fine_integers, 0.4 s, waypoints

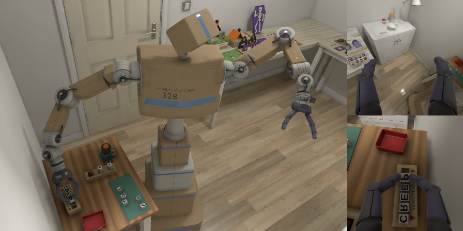R 366 -549 65, 57 29 -76, 45 -89 0, 16, tips 0 -17 145, 0 16 146. L 378 467 455, 81 -32 -50, -23 -95 22, 126, tips 0 75 146, 0 -74 147. Base. Camera 1097 -245 1229, -73 15 -66, 14 99 7
36596,-54911,6549,-27301,-6499,-9983,1630,0,-1718,14516,0,1572,14592,37799,46657,45522,24729,-1404,13607,12610,0,7457,14601,0,-7408,14653,0,0,0

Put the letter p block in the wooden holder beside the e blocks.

36571,-54878,5276,-27378,-6412,-10021,173,0,-415,13976,0,-349,13729,37819,46639,45519,24720,-1397,13597,12610,0,7458,14600,0,-7410,14652,-3,-3,-2
